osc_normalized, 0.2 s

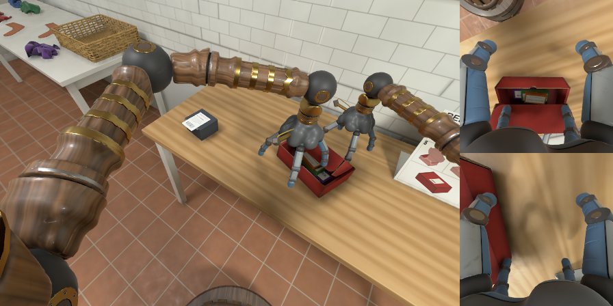R 821 -369 60, -1 1 -100, -7 -100 -1, 195, tips 0 -110 179, 110 0 179, 0 110 179, -109 0 179. L 622 -126 152, 2 2 -100, 4 100 2, 195, tips 0 109 179, 110 0 179, 0 -110 178, -110 0 179. Base. Camera 115 10 728, 64 11 -76, 17 -99 0

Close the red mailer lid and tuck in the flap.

[0.000, 0.000, 0.000, 0.000, 0.000, 0.000, -1.00, 0.000, 0.000, 0.000, 0.000, 0.000, 0.000, 0.000, 0.000, 0.000, 0.000, 0.000, 0.000, -0.025, 0.033, -0.111, 0.000, 0.000, 0.000, -1.00, 0.000, 0.000, 0.000, 0.000, 0.000, 0.000, 0.000, 0.000, 0.000, 0.000, 0.000, 0.000, 0.000, 0.000, 0.000]
